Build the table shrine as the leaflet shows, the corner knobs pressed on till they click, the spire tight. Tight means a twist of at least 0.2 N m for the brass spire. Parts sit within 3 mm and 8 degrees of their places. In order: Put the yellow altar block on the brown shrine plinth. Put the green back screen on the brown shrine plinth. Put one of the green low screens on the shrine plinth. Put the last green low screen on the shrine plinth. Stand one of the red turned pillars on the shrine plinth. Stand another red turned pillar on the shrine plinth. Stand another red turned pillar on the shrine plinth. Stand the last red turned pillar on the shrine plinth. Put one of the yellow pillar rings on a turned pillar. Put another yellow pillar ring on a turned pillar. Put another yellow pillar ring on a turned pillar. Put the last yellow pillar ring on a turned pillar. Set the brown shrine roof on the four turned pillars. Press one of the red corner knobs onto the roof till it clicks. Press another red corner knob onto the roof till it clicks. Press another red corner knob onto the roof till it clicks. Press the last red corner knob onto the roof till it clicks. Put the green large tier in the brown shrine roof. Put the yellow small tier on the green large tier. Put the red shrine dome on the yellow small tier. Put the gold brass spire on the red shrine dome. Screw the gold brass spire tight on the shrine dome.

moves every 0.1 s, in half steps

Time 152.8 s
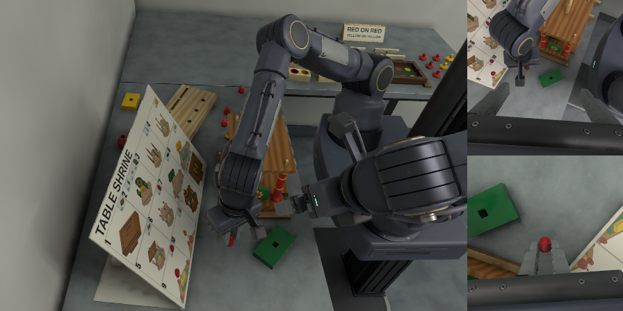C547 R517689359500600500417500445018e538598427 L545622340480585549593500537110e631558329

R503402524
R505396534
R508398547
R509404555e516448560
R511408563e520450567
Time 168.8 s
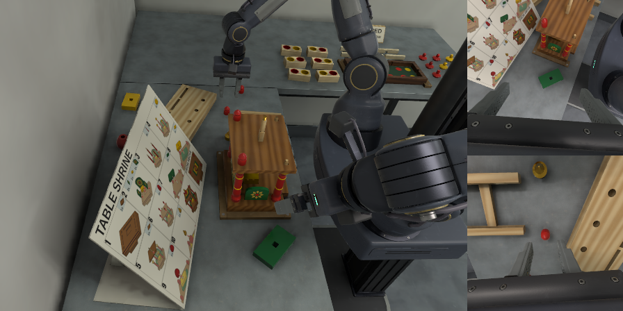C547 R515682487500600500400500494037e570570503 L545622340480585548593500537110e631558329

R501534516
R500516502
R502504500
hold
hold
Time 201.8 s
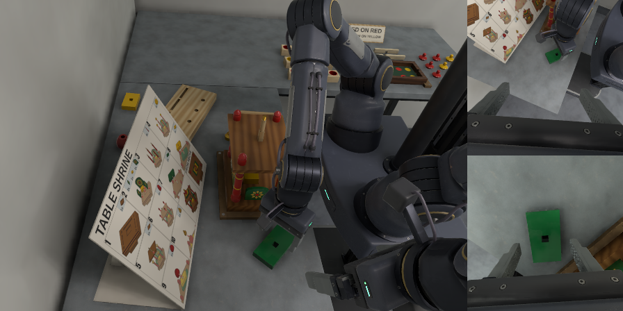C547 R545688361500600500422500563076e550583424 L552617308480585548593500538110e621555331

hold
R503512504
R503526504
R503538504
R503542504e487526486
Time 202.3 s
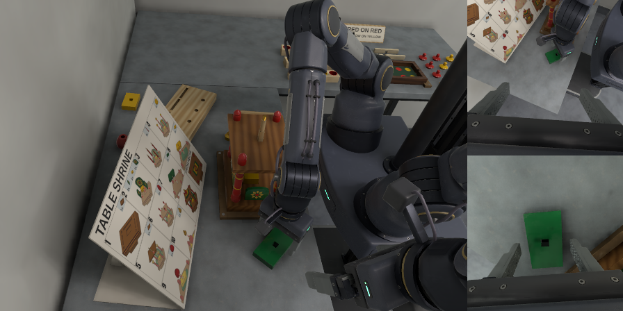C547 R545694361500600500422500563076e549585422 L552617308480585548593500538110e621555331

R503538504
R503530504
hold
R502504502
hold
R502498502500500500460
R502498502500500500460
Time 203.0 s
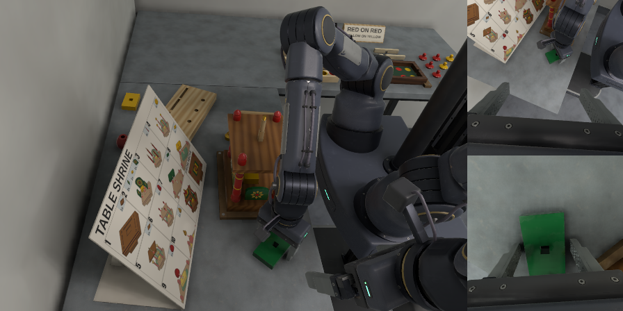C547 R546700362500600500422500563076e548589420 L552617308480585548593500538110e621555331

R500498500500500500460
hold
R502498502500500500460
R503498504500500500490
R502498502500500500490
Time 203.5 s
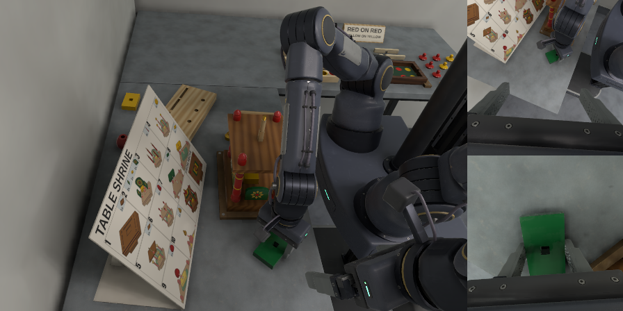C547 R546700362500600500422500563057e548589420 L552617308480585548593500538110e621555331

R500500502500500500490
hold
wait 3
R502482502
R502460502
R502432502
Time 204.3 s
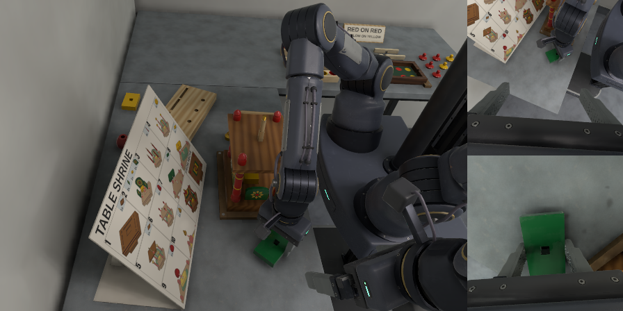C547 R546697361500600500422500563057e548587422 L552617308480585548593500538110e621555331

R500414502
R500398500
R502392502
R502386502
R500390502500498500500
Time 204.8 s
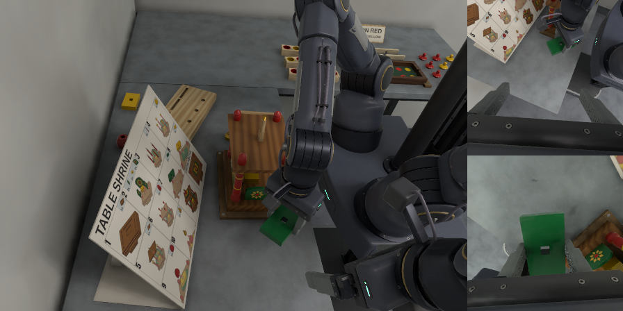C547 R546670361500600500422500563057e554575431 L552617308480585549593500538110e621555331

R501390504500492500500e515472534
R500392510500486500500
R495394526500478500500
R492400540500472500500
R487412558500466500500
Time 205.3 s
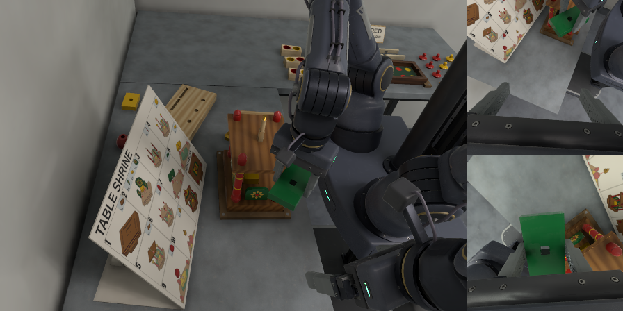C547 R545644365500600500415500552057e558567442 L552617308480585549593500538110e621555331

R484426571502464500500
R482444581502464500500
R480456590500464500500
R479472598500464500500
R478484601502464500500
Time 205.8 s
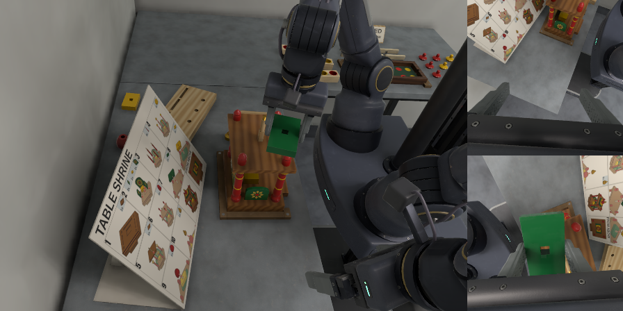C547 R539628388500600500402500519057e563562462 L552617308480585549593500538110e621555331

R476496603502466500500
R476506601500470500500 L500498502
R484518581500478500500e520498559
R490528559500484500500
R495532534
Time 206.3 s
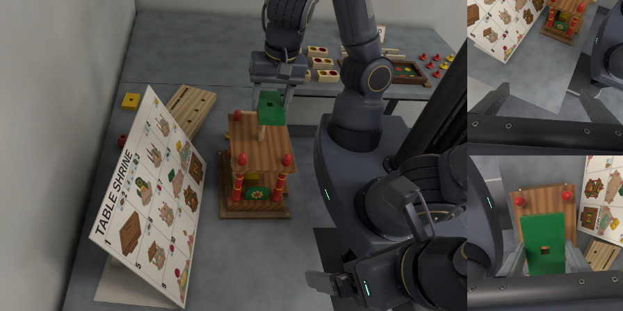C547 R533631410500600500400500495057e568560479 L552617308480585548593500538110e621555331

R499530513
R502518502
R502506500
R502498502500498500500
R502498502
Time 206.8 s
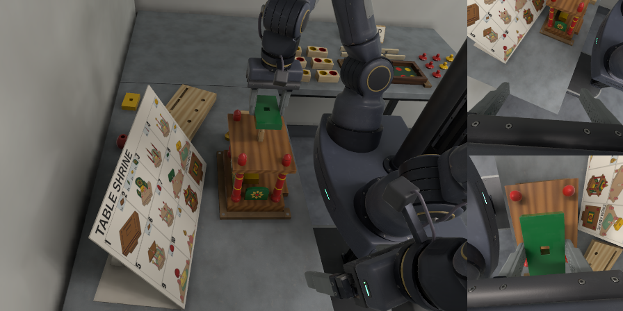C547 R533635411500600500400500493057e568561480 L552617308480585548593500538110e621555331

hold
hold
R502498500
R500498498
R500500500
R502502502
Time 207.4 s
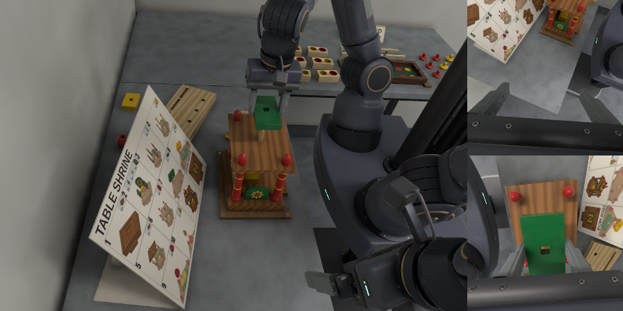C547 R533635411500600500400500493057e567561479 L552617308480585548593500538110e621555331

R502504502
R502506502
R502510502
R502514502
R502526502
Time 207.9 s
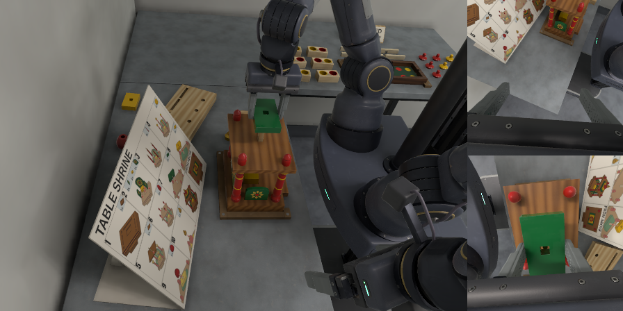C547 R533638411500600500400500493057e567561479 L552617308480585548593500538110e621555331

R502538502
R502546502
R502548502
R502548502
R502544502
